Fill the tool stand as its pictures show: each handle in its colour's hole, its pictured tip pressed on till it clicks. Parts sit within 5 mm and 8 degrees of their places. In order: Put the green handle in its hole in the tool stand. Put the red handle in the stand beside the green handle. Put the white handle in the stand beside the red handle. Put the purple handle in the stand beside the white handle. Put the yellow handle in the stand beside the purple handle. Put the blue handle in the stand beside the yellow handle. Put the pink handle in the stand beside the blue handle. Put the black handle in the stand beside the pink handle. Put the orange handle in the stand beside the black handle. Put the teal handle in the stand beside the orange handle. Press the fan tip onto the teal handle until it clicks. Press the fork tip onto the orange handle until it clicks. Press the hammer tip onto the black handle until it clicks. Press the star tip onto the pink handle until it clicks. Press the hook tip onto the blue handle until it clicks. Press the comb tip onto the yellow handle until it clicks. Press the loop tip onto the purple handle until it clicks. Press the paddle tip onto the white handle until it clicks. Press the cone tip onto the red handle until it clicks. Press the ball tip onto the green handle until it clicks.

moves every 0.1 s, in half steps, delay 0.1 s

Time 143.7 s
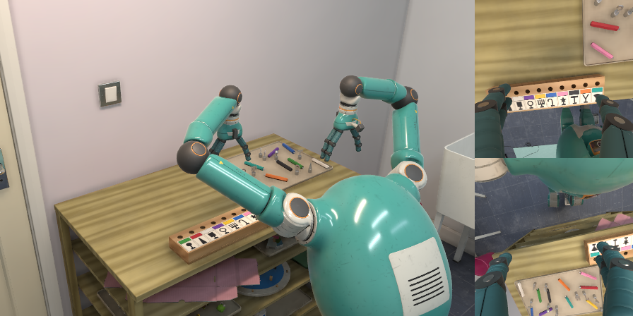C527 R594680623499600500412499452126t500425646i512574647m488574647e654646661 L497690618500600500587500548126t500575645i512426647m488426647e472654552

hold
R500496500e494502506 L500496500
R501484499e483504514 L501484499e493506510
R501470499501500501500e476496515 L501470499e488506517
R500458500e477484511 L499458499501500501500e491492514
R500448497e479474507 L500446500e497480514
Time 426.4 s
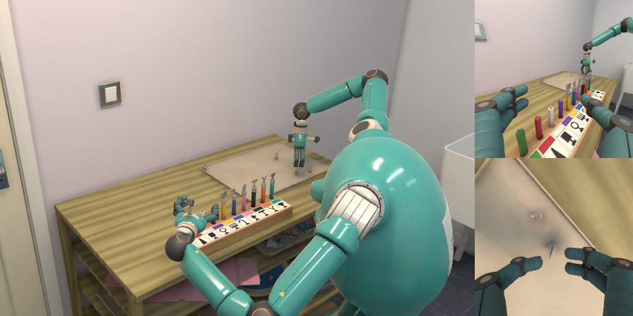C527 R569733699500600500496500400029t500476629i512522631m488522630e632638683 L475701563517506598598506482080t500550645i512452647m488452647e519711456

R503536503500506500500
R503542503500504500500
R501540503
R500534500
R500526500
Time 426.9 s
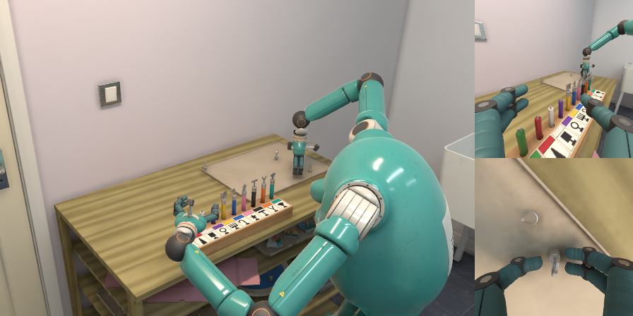C527 R570743700500600499492499400029t500476629i512522631m488522630e629642685 L475701563517506598598506482080t500550645i512452647m488452647e519711456

R500520500
R500510500
hold
Rt500500501m500500501
R501506498500500500500i500501501 L499500502
hold
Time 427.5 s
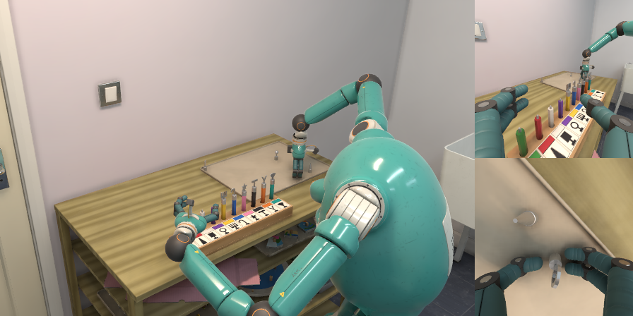C527 R569745700500600500492500400029t500476629i512522630m488522630e628642685 L475701563517506598598506482080t500550645i512452647m488452647e519711456

Rm500501501
R501504498t500504501i500497501m500497501
R501500498t500505501i500496501m500496501
R501496498i500495500m500495500
R501496498t500503500i500495500m500495500
R500496500t500503500i500495500m500495500
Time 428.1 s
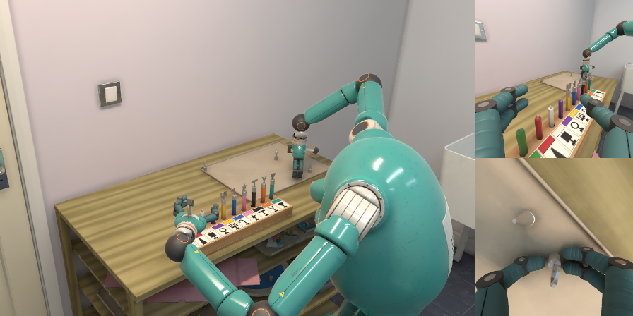C527 R570745700500600500492500400020t500481630i512518631m488518631e629642685 L475701563517506598598506482080t500550645i512452647m488452647e519711456

Ri500495500m500495500
Rt500503500i500495500m500495500
Rt500504500i500495500m500495500
Rt500504500i500497500
Rt500501500
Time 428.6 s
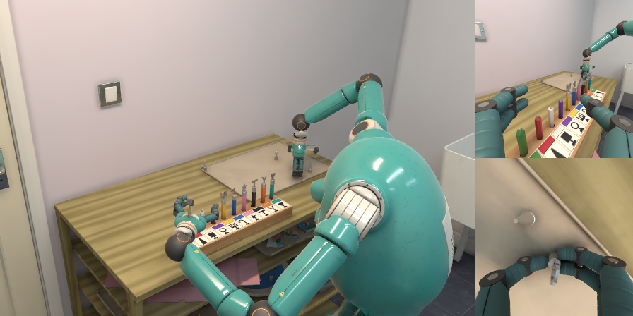C527 R570744700500600500492500400010t500484630i512512631m488512631e629642685 L475700563517506598598506482080t500550645i512452647m488452647e519711456

Rt500500498i500499499m500499499
Rt500502497i500497498m500498498
hold
Rt500504499i500496499
Rm500498500
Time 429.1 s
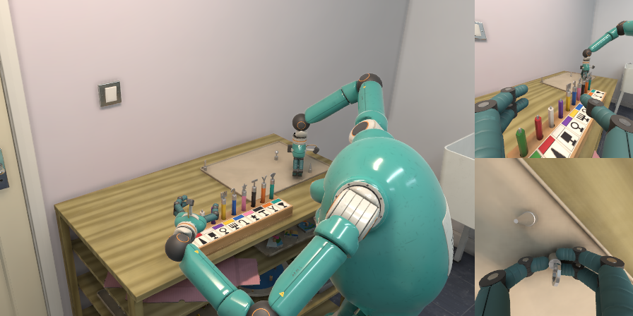C527 R570744700500600500492500400007t500486628i512511630m488510630e629642685 L475700563517506598598506482080t500550645i512452647m488452647e519711456

R500498500
R500486500m500497499
R500472500i500496498
R500450500
R498432499
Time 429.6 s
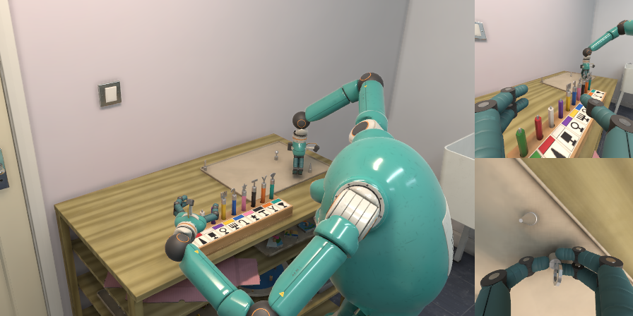C527 R570740700500600500492500400006t500486629i512510631m488510630e631639684 L475700563517506598598506482080t500550645i512452647m488452647e519711456

R497420497
R496418494500498500500
R488424484500496500500
R478436471499492497500e507500499
R467454457499488497500
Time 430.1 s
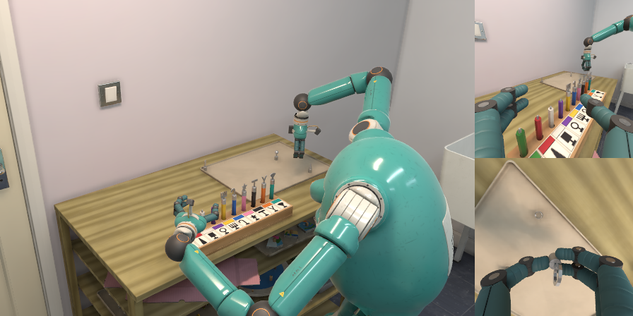C527 R568719697500600500494500400006t500486629i512510631m488510630e636634680 L475700563517506598598506482080t500550645i512452647m488452647e519711456

R454468445500484500500
R446478430499482497500
R434478416499478497500
R426480406498474499500
R422478400498472499500
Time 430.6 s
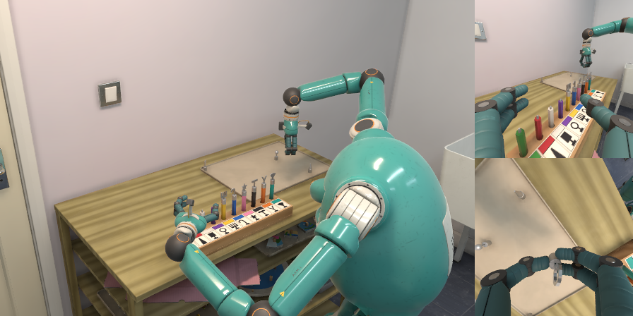C527 R553711678501600500512500401006t500486629i512510631m488510630e623639685 L475701563517506598598506482080t500550645i512452647m488452647e519711456

R419478397498470499500
R419478397496470498500e382524505
R419480397497470497500e376516494
R419480397498470499500
R419484397498470499500
